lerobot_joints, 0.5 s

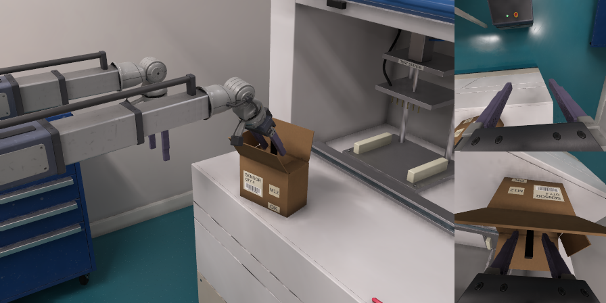R joints -5 152 151 7 -55 -13, 883 -72 165, 55 16 -82, -27 96 0, 50. L joints 0 86 119 0 -90 0, 656 167 122, 0 0 -100, 0 100 0, 80. Torso joints 896. Camera 120 -1094 792, 46 77 -45, 85 -53 -2
{"right_j1.pos": -5.0, "right_j2.pos": 151.6, "right_j3.pos": 150.8, "right_j4.pos": 7.4, "right_j5.pos": -55.5, "right_j6.pos": -12.7, "right_grip.pos": 63, "left_j1.pos": -0.3, "left_j2.pos": 86.4, "left_j3.pos": 119.0, "left_j4.pos": -0.1, "left_j5.pos": -90.0, "left_j6.pos": 0.4, "left_grip.pos": 100, "t1.pos": 895.9}

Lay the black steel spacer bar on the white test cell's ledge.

{"right_j1.pos": -5.4, "right_j2.pos": 164.9, "right_j3.pos": 164.2, "right_j4.pos": 4.8, "right_j5.pos": -62.9, "right_j6.pos": -10.6, "right_grip.pos": 40, "left_j1.pos": -0.3, "left_j2.pos": 86.3, "left_j3.pos": 118.9, "left_j4.pos": -0.1, "left_j5.pos": -90.0, "left_j6.pos": 0.4, "left_grip.pos": 100, "t1.pos": 896.0}
